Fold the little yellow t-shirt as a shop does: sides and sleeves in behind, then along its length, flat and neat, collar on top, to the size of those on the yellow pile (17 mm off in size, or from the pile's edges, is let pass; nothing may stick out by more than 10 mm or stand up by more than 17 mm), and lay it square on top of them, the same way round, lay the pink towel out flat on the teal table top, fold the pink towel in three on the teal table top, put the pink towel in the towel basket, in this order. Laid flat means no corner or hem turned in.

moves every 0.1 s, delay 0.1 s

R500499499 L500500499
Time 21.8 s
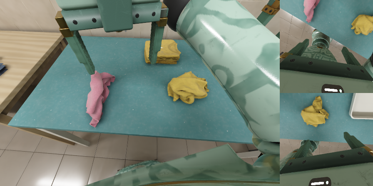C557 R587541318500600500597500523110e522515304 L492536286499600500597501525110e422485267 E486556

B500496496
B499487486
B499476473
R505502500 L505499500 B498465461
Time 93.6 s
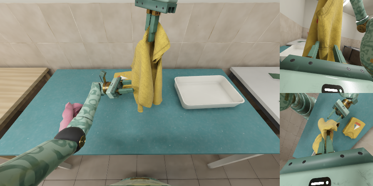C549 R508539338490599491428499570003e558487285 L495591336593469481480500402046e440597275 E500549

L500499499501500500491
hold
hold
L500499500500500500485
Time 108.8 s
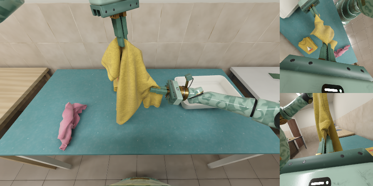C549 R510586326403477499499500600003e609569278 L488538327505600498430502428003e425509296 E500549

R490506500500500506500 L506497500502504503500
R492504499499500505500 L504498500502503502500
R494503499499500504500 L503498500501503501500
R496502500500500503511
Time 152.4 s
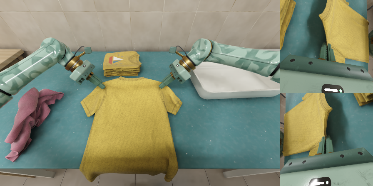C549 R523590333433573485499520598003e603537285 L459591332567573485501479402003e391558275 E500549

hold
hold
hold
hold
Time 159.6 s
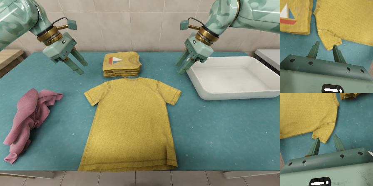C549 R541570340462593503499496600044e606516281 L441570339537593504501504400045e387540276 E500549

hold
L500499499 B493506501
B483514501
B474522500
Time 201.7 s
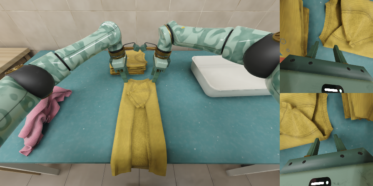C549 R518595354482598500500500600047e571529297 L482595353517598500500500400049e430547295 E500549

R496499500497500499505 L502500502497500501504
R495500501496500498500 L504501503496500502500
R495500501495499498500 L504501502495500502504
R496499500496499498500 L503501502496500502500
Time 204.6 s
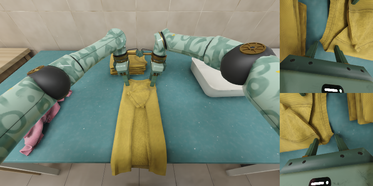C549 R516602354486599492499508600055e561535298 L484603355514599493501492400054e441549296 E500549

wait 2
R500502500500500500494 L500502499499500500494
R500502499 L500502497
R500502497499500500493 L500502496499500500493
R500502496 L500502496
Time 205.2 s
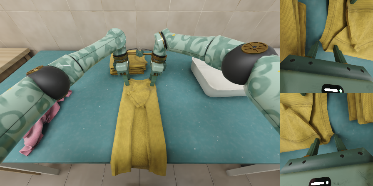C549 R516602354486599492499508600042e561535298 L484603355514599492501492400042e440549296 E500549

R500501495499500500493 L500501496499500500493
R500501494 L500501495
R500501495500500500494 L500502495500500500495
R500502495 L500502495
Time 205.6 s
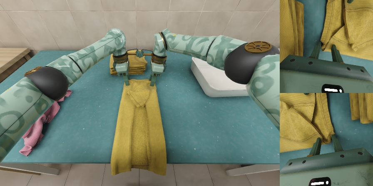C549 R516602352486599491499509600030e563534298 L484603353514599491501491400030e439549296 E500549

R500501496500500500494 L500501496500500500494
R500501496 L500502496
R500502497500500500494 L500502496500500500494
R500501496 L500501496
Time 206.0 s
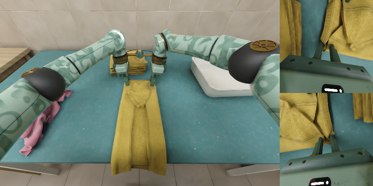C549 R516602351486599491499509600019e565534298 L484603352514599492501492400018e436550296 E500549

R500502497500500500493 L500502497500500500494
R500501497 L500502496
R500502496500500500496 L500502496500500500495
R500502496 L500502496
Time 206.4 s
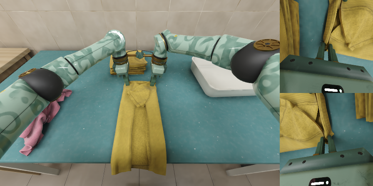C549 R516602350486599492499508600009e566533298 L484602350514599492501492400008e434550296 E500549

R500501496 L500502496
R500501496 L500502496
R500502497 L500502497
hold
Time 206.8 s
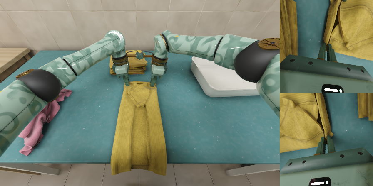C549 R516602348486599492500508600008e568532297 L484602349514599492501492400007e433551295 E500549

hold
R500501499 L500501499
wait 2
R500499499 L500499499
R500496498501500500500 L499496498501500500500
R500493498502500500500 L499492498502500500500
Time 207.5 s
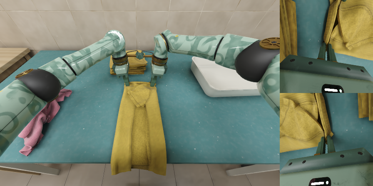C549 R516602348486599492500508600008e568532297 L484602349514599492501492400007e432551295 E500549

R500490497503499499500 L500489497502500500500
R500488497503499499495 L500488497503500500500
R500487497503500500500 L499488497503500500495
R500488497503500500500 L499488496503500500500
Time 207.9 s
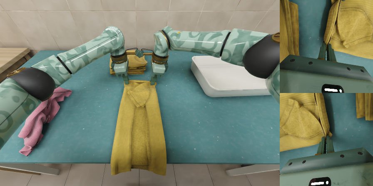C549 R516598347487599496499504600004e571529297 L484598348514599496501496400005e429549295 E500549

R501489496504500500500 L499489495503500500500
R501490495504500500500 L500490494504500500500
R500489493505500500500 L500490492505500500500
R500489490506500500500 L499489489506500500500
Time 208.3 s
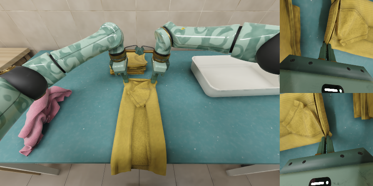C549 R517593345487599502499498600004e575525296 L483593346514599502501502400004e425548295 E500549

R500490488506500500500 L499489487506500500500
R501490486507500500500 L500490486506500500500
R501491485507500500500 L500491485507500500500
R501491485507500500500 L499491484507500500500
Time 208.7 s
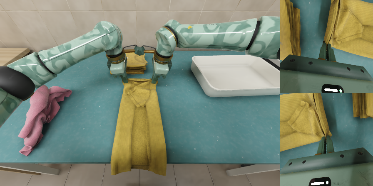C549 R517589340486598512499488599004e581521293 L483589340514598511501511401004e418547293 E500549

R500491486507500500500 L499491484507500500500
R500492486506500500500 L500492485506500501500
R500494487505500500500 L500493487505500501500
R501495490505500500500 L500495490504500500500
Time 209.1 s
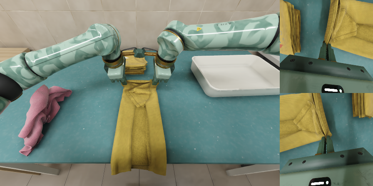C549 R517585334486597521499479598004e587517291 L483585334513597522501522402004e412546291 E500549

R501497493 L499496493503500500500
L499498496
R500499499501500500500
hold
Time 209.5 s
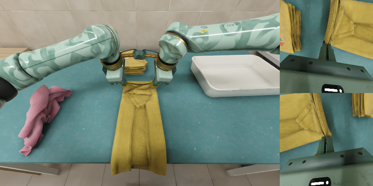C549 R517584332486596525499475597004e589516290 L483584332513596525501525403004e410545290 E500549

L500499499
hold
B493500500
B480500500
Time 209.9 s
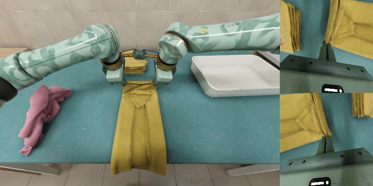C549 R517584332486596525499474597004e589516290 L483584332513596525501525403004e410545290 E500549

B466500500
B455500500
B446500500
B441500500
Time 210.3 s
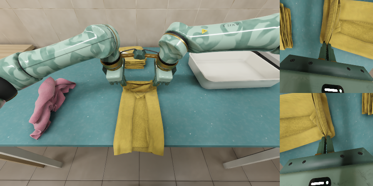C549 R517584332486596525499474597004e589516293 L483584332513596525501525403004e410545293 E500549

B440500500
B442499500
B448499499
B456500499
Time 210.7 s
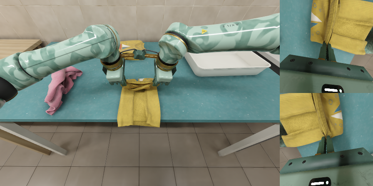C549 R517584332486596525499474597004e589516293 L483584332513596525501525403004e410545294 E500549

B469500500
B483500500
hold
hold
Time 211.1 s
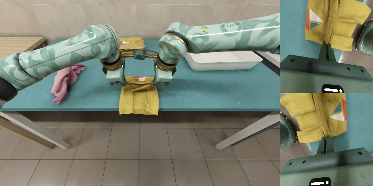C549 R517584332486596526499474597004e589516290 L483584332513596525501525403004e410545291 E500549

hold
hold
hold
hold
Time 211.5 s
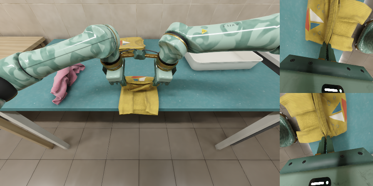C549 R517584332486596525499474597004e589516290 L483584332513596525501525403004e410545291 E500549

R500500497 L500500497
R500499494501500500500 L500499494501500500500
R500500492502500500500 L499500492502500500500
R499501491503500500500 L499501491503500500500
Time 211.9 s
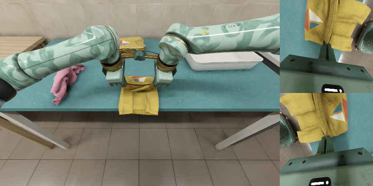C549 R517584330486595526499473596004e590516289 L483584330513596526501526403004e409545290 E500549

R499501490503500500500 L499502490503500500500
R499501489503500500500 L499501489503500500500
R500501488503500500500 L499501488503500500500
R500502488503500500500 L499502488503500500500
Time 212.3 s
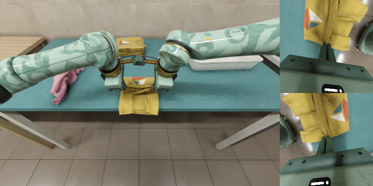C549 R516585326485594530499469595004e591515289 L483585326514594530501530405004e407545289 E500549

R500502489502500500500 L499502488503500500500
R499502489502500500500 L499502489503500500500
R499502490503500499500 L499503490502500500500
R500503491503500499500 L499503491502500500500
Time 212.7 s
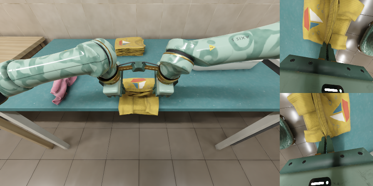C549 R516586321485593534499466594004e592515288 L482586321514593534501534406004e405546288 E500549

R500503492502500500500 L500503492502500500500
R500504493502500500500 L500504492502500501500
R500505493502500500500 L500504492502500501500
R499505493502500500500 L499505493502500500500
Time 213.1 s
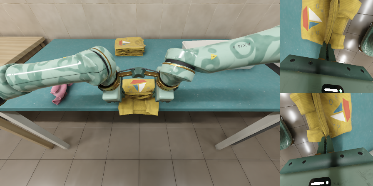C549 R516588318486592537499463593004e592516288 L482588318513592537501537407004e404547287 E500549

R499505493502500500500 L499506493502500500500
R500506493502500500500 L500506493502500500500
R500506493502500500500e501509502 L500506494502500500500
R500506494502500500500e501511502 L499506494502500500500
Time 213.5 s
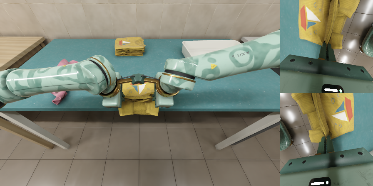C549 R516591315485591539499460592004e592517289 L482591315514591539501540408004e403549287 E500549

R500506495e501510502 L499505495502500500500
R500505496502500500500e500511502 L500504496
R500504497e500511502 L500504497501500500500
R500502498e500508501 L500503498
